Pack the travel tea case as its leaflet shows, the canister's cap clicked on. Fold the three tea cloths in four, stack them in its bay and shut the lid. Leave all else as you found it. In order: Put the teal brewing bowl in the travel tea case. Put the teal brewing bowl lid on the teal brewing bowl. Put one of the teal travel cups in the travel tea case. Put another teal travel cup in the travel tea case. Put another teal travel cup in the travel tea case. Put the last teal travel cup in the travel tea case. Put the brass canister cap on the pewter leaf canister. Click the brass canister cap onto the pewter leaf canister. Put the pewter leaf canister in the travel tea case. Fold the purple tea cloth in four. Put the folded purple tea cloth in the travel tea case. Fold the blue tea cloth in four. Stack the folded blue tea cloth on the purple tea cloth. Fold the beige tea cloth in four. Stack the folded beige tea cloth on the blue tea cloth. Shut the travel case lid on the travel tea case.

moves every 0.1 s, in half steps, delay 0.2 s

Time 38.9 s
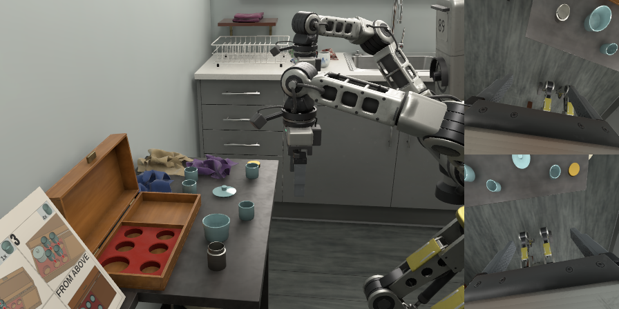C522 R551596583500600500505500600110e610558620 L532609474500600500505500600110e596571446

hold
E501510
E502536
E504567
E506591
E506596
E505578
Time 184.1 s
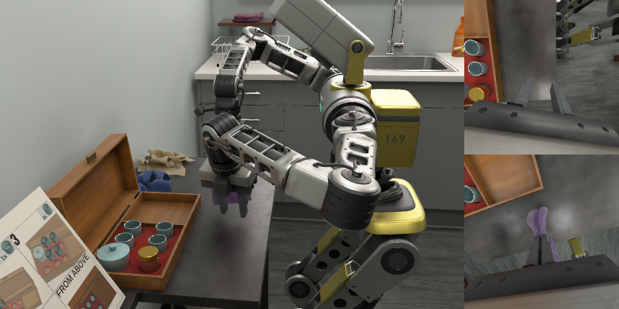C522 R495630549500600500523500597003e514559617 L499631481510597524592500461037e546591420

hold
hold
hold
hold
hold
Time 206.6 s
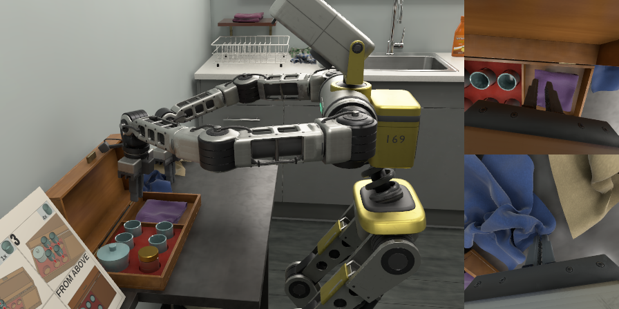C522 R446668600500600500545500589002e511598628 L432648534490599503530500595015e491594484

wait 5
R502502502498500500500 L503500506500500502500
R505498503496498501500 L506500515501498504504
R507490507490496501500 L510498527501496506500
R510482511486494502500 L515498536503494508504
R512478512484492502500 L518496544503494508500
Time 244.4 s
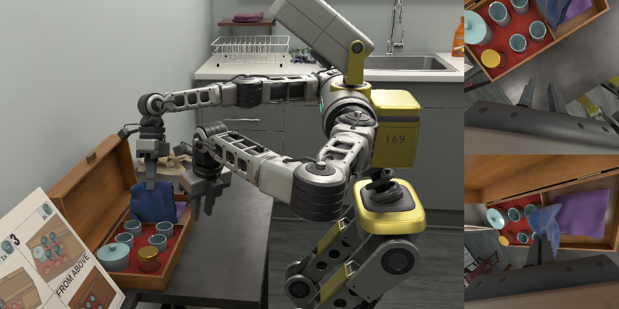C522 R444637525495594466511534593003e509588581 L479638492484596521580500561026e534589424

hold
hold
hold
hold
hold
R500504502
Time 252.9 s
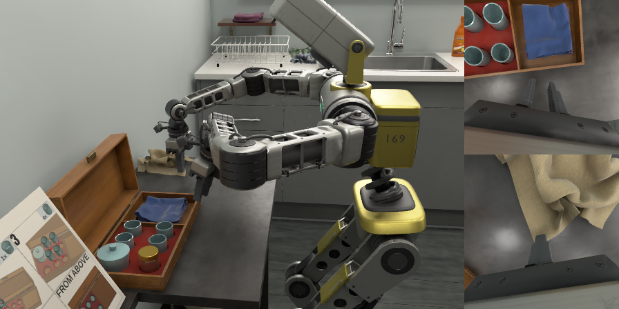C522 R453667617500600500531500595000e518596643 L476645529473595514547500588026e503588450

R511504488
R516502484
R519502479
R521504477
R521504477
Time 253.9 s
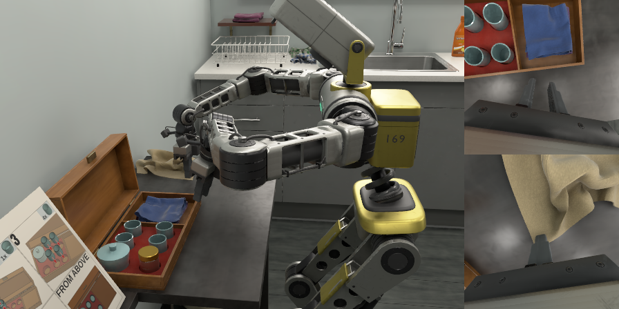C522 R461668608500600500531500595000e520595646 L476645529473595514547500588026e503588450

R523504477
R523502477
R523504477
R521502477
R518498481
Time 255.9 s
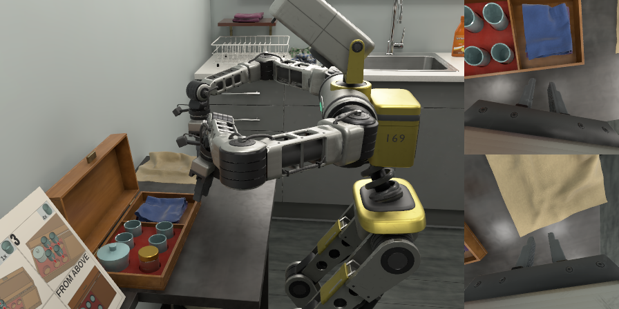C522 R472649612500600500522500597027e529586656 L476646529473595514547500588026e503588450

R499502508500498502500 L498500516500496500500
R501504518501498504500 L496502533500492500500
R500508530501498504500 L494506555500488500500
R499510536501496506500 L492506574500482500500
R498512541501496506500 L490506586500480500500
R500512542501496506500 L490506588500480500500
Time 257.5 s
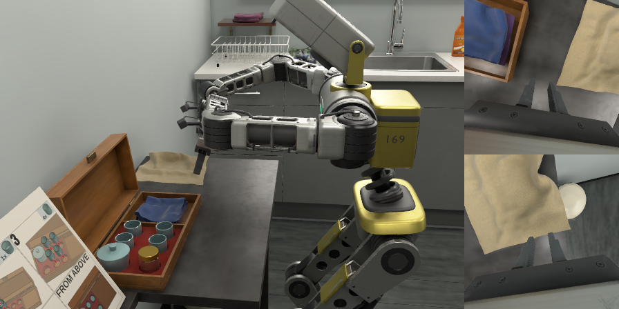C522 R471657640485599502512500599027e546590668 L470651585469595502506500600026e494592514

R501526518 L498534545500500500500
R499526510 L500532542
R501526506 L498530533
R501526506 L499530520
R501522504 L499528510
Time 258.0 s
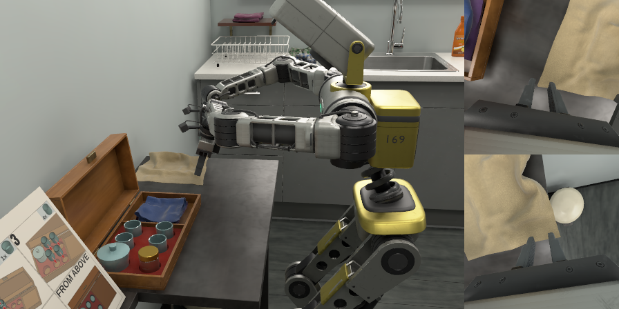C522 R471663646483598501510500600027e547592668 L469659597470595501505500600026e500598527

R500518500 L501526504
R500512500 L500522502
R500508500 L500518502
L500512500
L500508500
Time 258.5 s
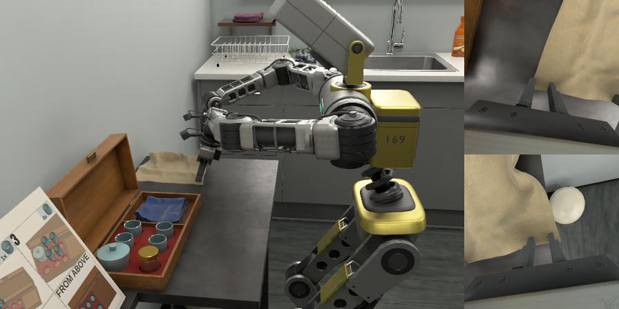C522 R471668646483598501510500600027e546594668 L469666599469595502505500600026e502602529

hold
hold
R500504498500500500495 L500504502500500500496
R499504496500500500490 L501504504500500500490
R499504494 L501504504
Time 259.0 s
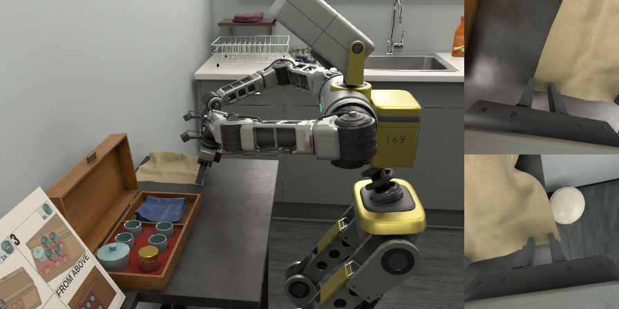C522 R471668646483598502510500600027e546594668 L469667599469595502505500600026e502602529

R499504494500500500490 L501504504500500500497
R499504494 L501504506
R499504496500500500491 L501504506500500498496
R499504494 L501504506
R499504494500500498497 L501504506500500500497
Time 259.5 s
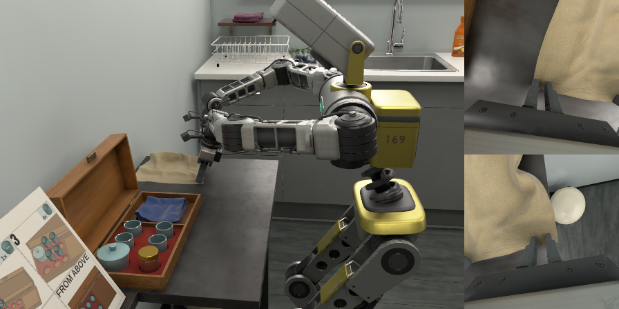C522 R471668645482598502510500599017e546594668 L469667601469595502505500600010e502602530

R501504496 L501504506
R501504494 L501504506500500500495
hold
R499504496500500500500 L501504504
hold
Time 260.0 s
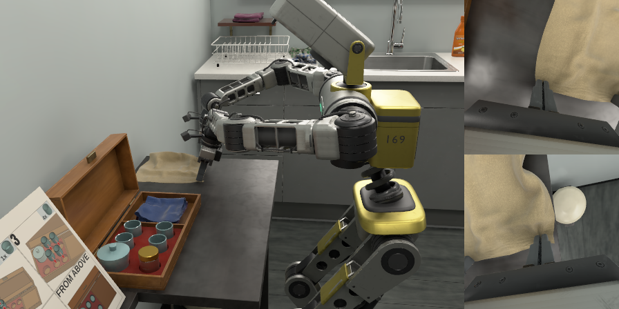C522 R471668644483598502510500599002e545594668 L469667602469595502505500600002e504603532

hold
hold
R502496498 L502496500
R505486495498500500500 L504486499
R507468495496500501500 L506468497500502500500
R511452494496500501500 L510454497500504500500
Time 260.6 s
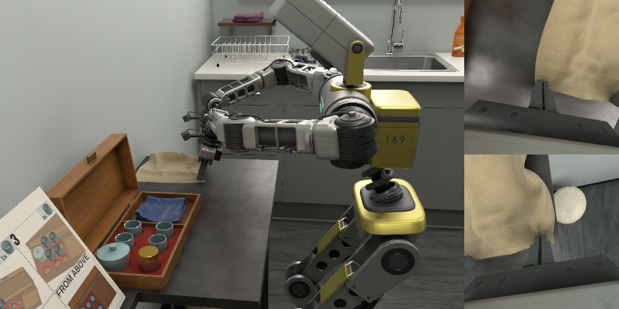C522 R471667643483598502510500599002e545594668 L470667602469595502505500600002e504602532

R511444492496500501500 L512446496500504500500
R513442492496500501500 L512442496500504498500e490464489
R515442494494500501500 L512440496e492462489
R515442492494500501500e513488504 L511442494500504500500e493464491
R515444492496500499500e517486506 L513446494500504500500
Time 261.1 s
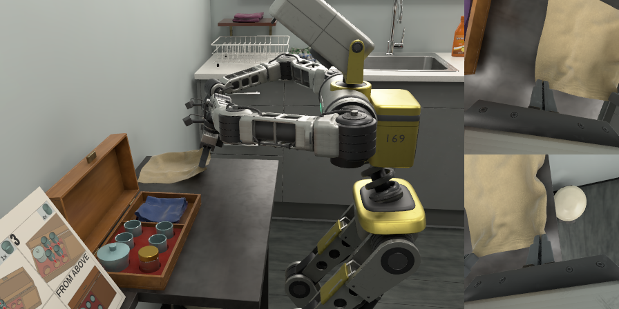C522 R474653641482598498510504599002e550590670 L472653602469595503508499600002e501596529

R516442488496500499500 L515444492500504498500
R522442485 L518442487501506496500
R524444483497498496500 L522444483501506496500
R524446481 L522446481501506496500
R524448483497500496500 L522448481503506494500
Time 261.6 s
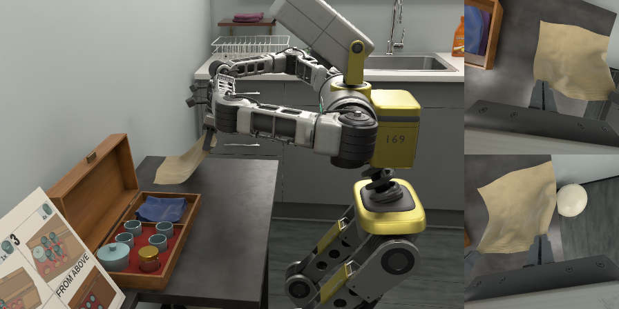C522 R480638638482598494510507599002e554585671 L477637599471596505512498599002e499587525

R526448482497500496500 L522448481503506494500
R524448481497498496500 L522448483501506494500
R524448481497498496500 L522448483501506494500e497470480
R524448481497498496500 L522448481501506494500
R525450478497498496500 L523450479503508495500
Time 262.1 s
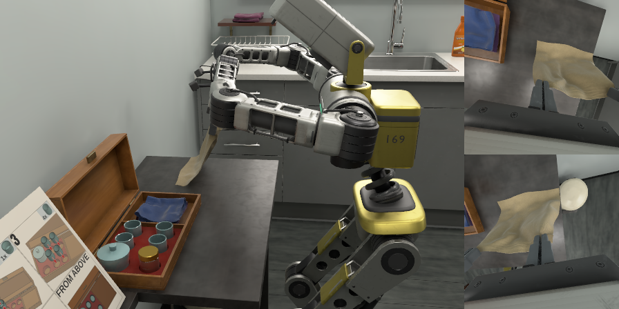C522 R487622633486599492509510599002e556581672 L483622593477597509518495598002e496579517

R527454474499498496500 L523454475501508494500
R528464468499498494500 L524464468501508494500
R529472460497498494500 L527474460499508492500
R530478453497496494500e491484493 L528478454499508492500
R532482451497496494500e491480491 L528480452499508492500
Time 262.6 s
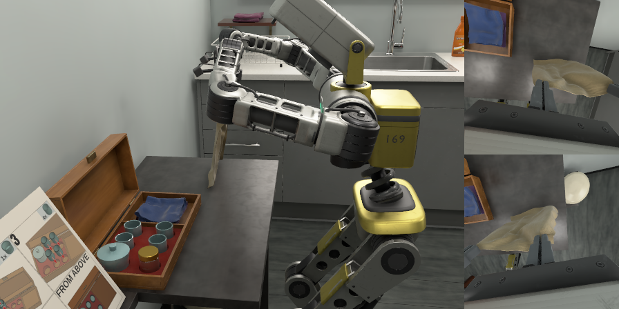C522 R493611626490599490508510599002e556578671 L489611587482598512524493597002e495575511

R531482449497496494500 L527482450499508492500e494492456
R531482449497496492500 L529482449499508492500e499476450
R531482449499496492500 L530482451499510492500e501474451
R532482451499496494500 L530484451499510492500
R532482451497496494500 L528482452499508492500
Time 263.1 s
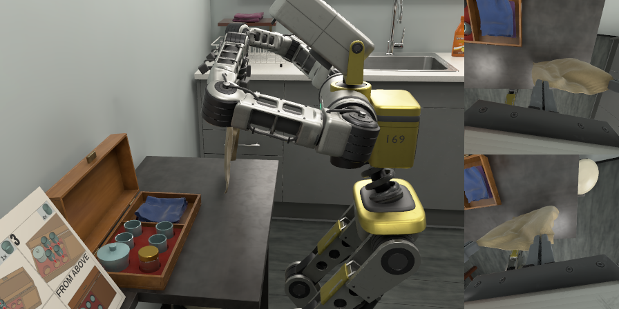C522 R503605611496599488504512599002e552572668 L498605572491599512532491594001e494571497

R531484449497496494500 L527484450499508492500e506482453
R531486449497496494500 L527486448499508492500e509478446
R531492447497496494500 L529492447499508492500
R529500446497496492500 L529500447499506490500
R529506446499496492500 L529506446499506490500
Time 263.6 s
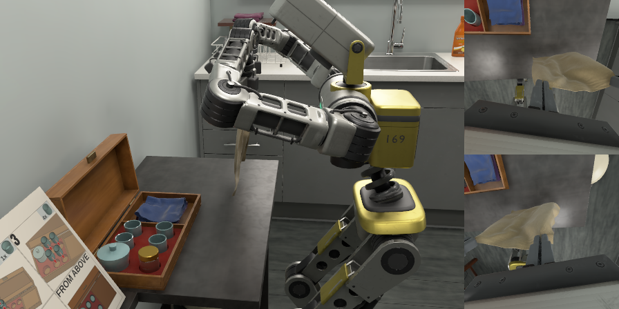C522 R512601597502599486501514599002e547567664 L506601558499599512539489591001e495568484

R529508446499496494500 L528508444499506490500
R529508446497496494500 L528508444501506490500
R529508447497496494500e476482473 L529508446501506490500
R529508447497498494500e476480471 L529508446499506490500
R529508447499498494500e471482468 L529506446499504490500
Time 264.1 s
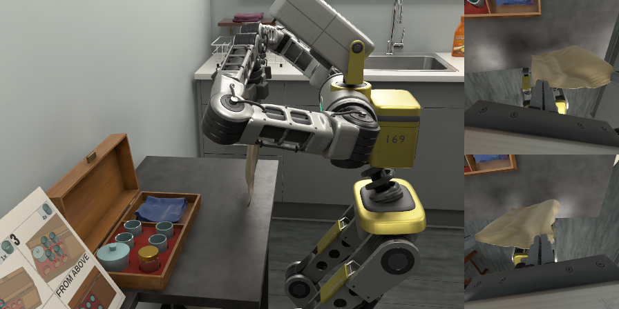C522 R519603584508599485499515599002e540564659 L513603545507599512542486589001e496572472

R527506446499496494500e469484466 L527508448501504490500
R527506448497496494500e471488466 L527508448501506492500
R526506452497498494500e475488467 L526506452499506492500
R519506465499498494500e480490474 L519506463499504494500
R511504478 L511504476499502496500
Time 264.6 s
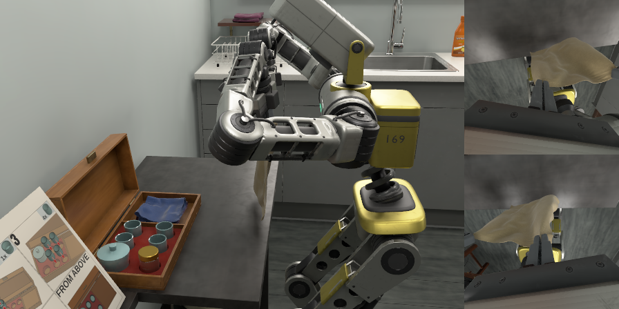C522 R527605568514598484497516599002e531559648 L521605529517598512546482587001e501578456

R505502489 L507502489
R502500498498500500500
R500500500 L500500500500500498500
hold
hold
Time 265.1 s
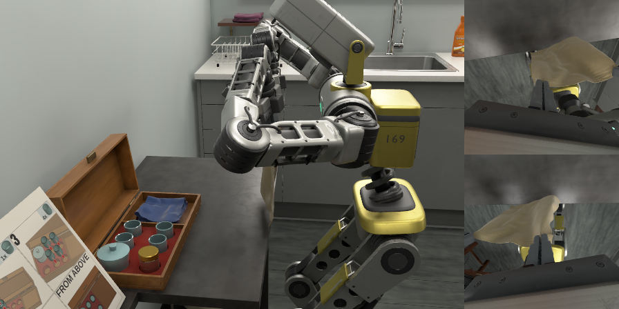C522 R529606565515598484497517599002e530558646 L523606526519598511546481587001e503579453

hold
hold
hold
hold
hold
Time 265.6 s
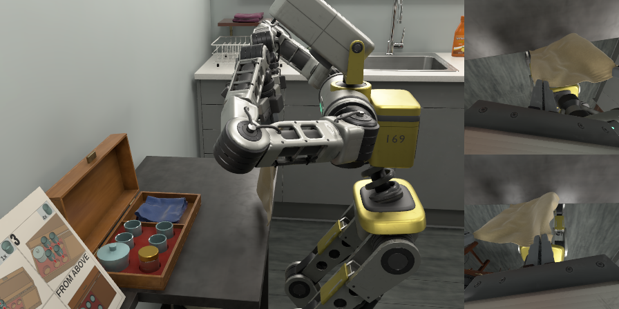C522 R529606565515598484497517599002e530558646 L523606526519597511546481587001e503579453

hold
hold
hold
hold
hold
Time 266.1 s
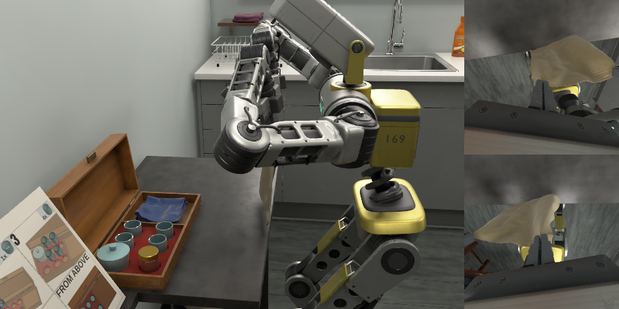C522 R529606565515598484497517599002e530558646 L523606526519597511546481587001e503579453

hold
hold
hold
hold
hold
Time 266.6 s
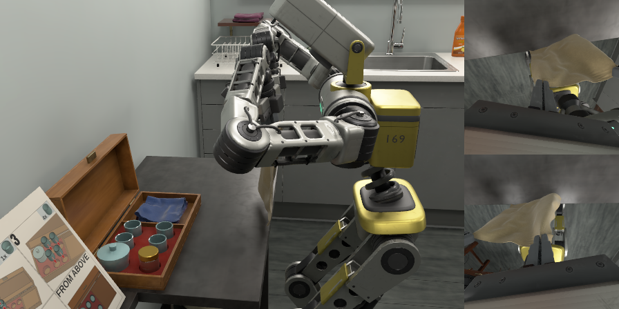C522 R529606565515598484497517599002e530558646 L523606526519597511546481587001e503579453

hold
hold
hold
hold
hold
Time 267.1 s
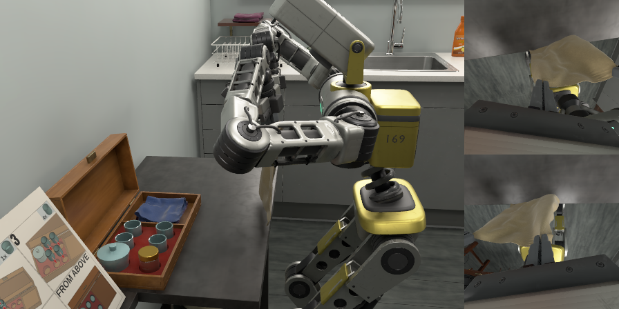C522 R529606565515598484497517599002e530558646 L523606526519597511546481587001e503579453

hold
hold
hold
hold
hold
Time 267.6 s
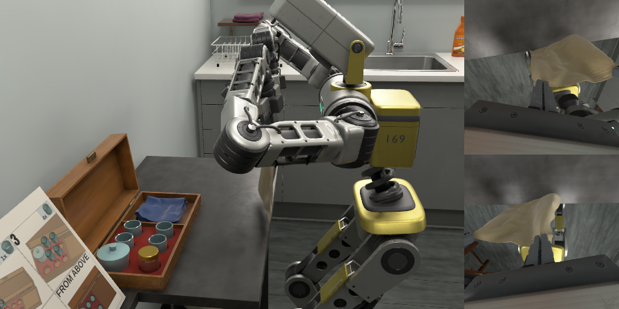C522 R529606565515598484497517599002e530558646 L523606526519597511546481587001e503579453

R500506500 L500506500
R498514502 L498512498
R495522505 L494522497
R489528506 L488530498
R481530507 L480530499
R473526506 L472526502
R468522504 L466522505
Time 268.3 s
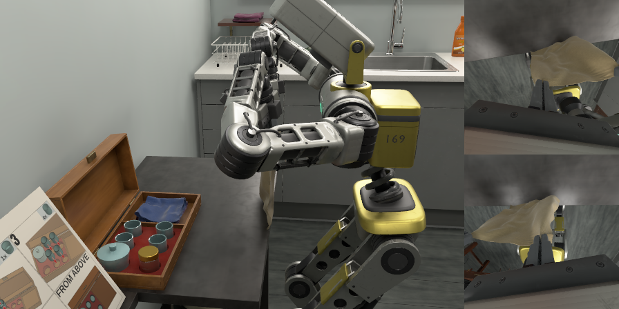C522 R527611566515597484497517599002e529562647 L521611525519597511546481587001e503583452

R464520505 L464520505
R464520505e494510499 L464520505
R464520505e494510497 L464520505500500502500
R464522505502502502500e494508497 L464520505501498504500
R464522505502504502500 L464520505499496504500
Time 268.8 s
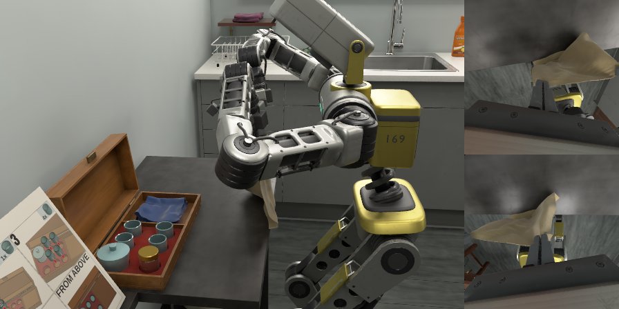C522 R518617568515597484497517599002e526566647 L512617526519597511546481587001e502588452

R464520505502506502500 L464522505499492506500
R464522505503510504500 L465522507499490508500
R464524505505510503500 L466522505499488510500
R464522505505510503500 L466522505497488510500
R464522505503512506500 L464522505497488510500
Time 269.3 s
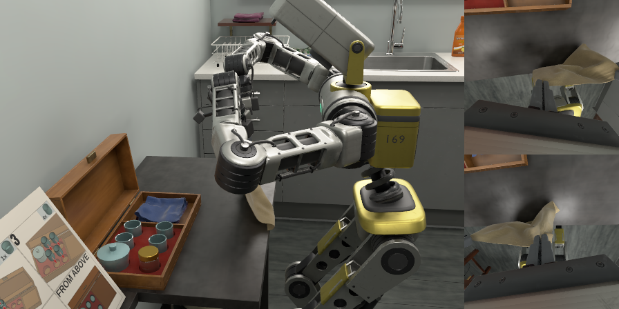C522 R509623569513598485501515599002e525568646 L503622527514598511542483589001e502590453

R464522505503512506500 L464522505499490510500
R467522507505510503500 L464522505499490508500
R464522505505510503500 L464522505499488508500
R464522505503508504500 L464522505499490506500
R464520505503506504500 L464522505498492502500
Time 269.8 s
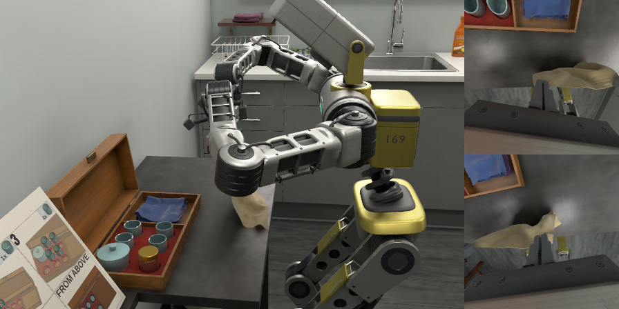C522 R498629571508599488512511599002e522571643 L492629529504599511532489594001e501592454

R464522505503504506500e493502491 L464522505498492500500
R466522505501504506500 L464520505500492500500
R466520505501504506500 L464520505500492500500
R464520505503504506500 L464520505498494500500
R464520505 L466520505498494500500e494502513
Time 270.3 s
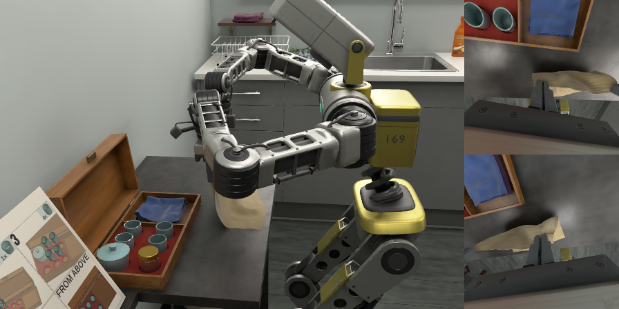C522 R490635572504599490516510598002e520572641 L484634530502600510525490596001e500594456

R466520505501502504500 L468520504500492500500e495500509
R474516504501502504500 L474516504500494500500
R484510502501502504500 L482510502
R492502501
L498502500500498500500
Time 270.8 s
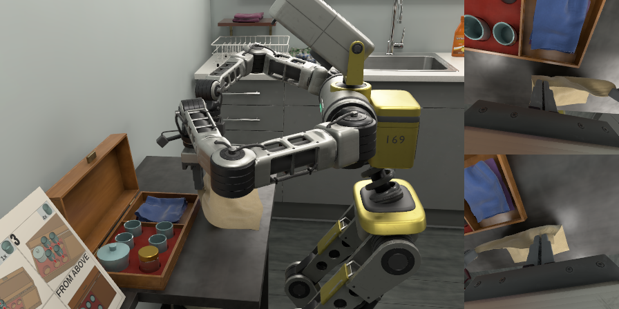C522 R480640573500600491518509598002e518575639 L474640531502600509519491598001e498596460

hold
R500500500
hold
hold
R504500501 L506500501500500502500
R512502502 L514500500500498502500
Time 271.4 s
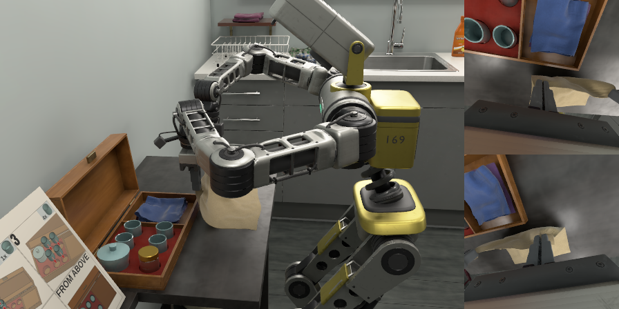C522 R480640573499600491518509598002e518576639 L474640531501600509519491598001e498596460

R521502503502498502500 L522500501498496502500
R525500505503496504500 L529500502499496504500
R527500504503494504500 L533500504499496506500
R529502506502494502500 L535500503501496506500
R529502506502494502500 L536502501501496504500
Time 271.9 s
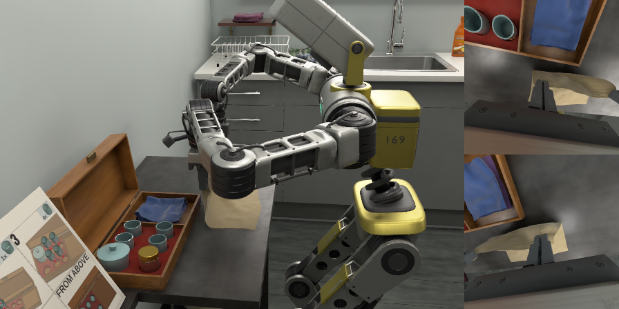C522 R485641574497600492516508598002e519575641 L479640532498600508517492598001e499596459

R531504504502496502500e510490511 L535504501499496504500
R531508502503496504500 L533508502499494504500
R529512502503496504500 L530512500499494504500
R528516500503496504500 L530516498498496502500
R530518498503496504500 L530518498498496502500
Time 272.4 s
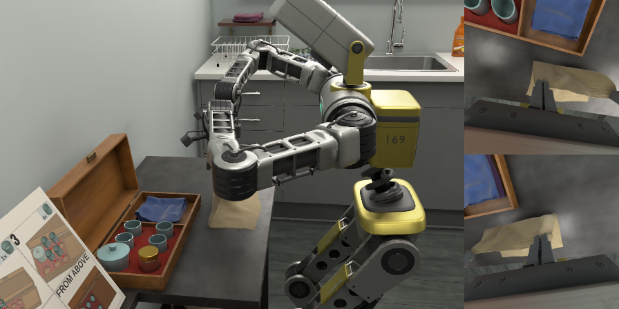C522 R493643575494600494511506599002e522573644 L489642532492599507512494599001e500596457

R530518498503498504500 L530518498499496504500
R530518498503498504500 L530518498499494504500
R530518498503496504500 L530518498499494504500
R530520498503496504500 L530518498499496504500
R528522498 L528520498497498505500
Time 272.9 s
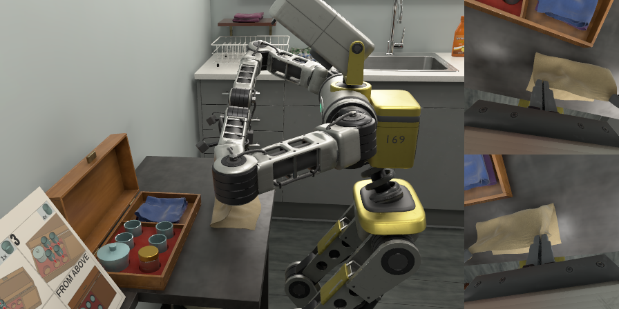C522 R501647574490599496508504600002e522574645 L498647532489599505508495600001e500599457

R528522498502498500500 L526522498497498505500
R526524498502498500500 L526524498
R524524497502500500500 L524526499498500502500
R524526499504500499500 L524526499498500502500
R524526499e490504487 L524526499498500502500
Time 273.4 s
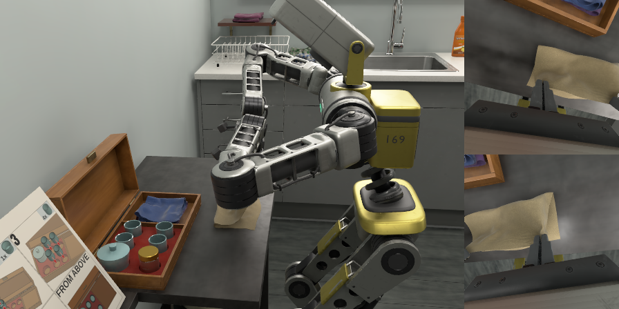C522 R509654574490599498506502600002e520577643 L505653531485599503506498600001e499602459

R524526499502500500500 L524526499498500502500
R522528499 L522528499496500503500
R518530499502500500500 L518530499
R512528498 L512528498e501508504
R508522499 L508522499e502508500
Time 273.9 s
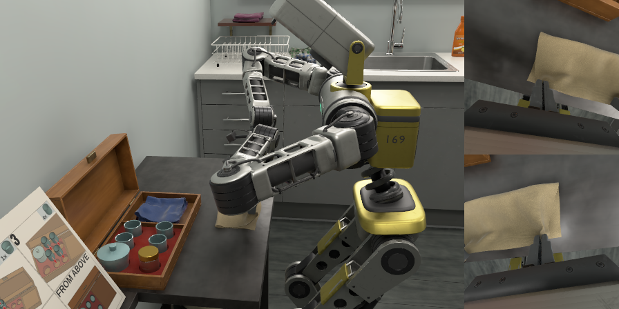C522 R514661574490599500506500600002e518579641 L510660531483599501507500600001e499606461

R506516499 L504514499e502508500
hold
L502502500
hold
L500500500
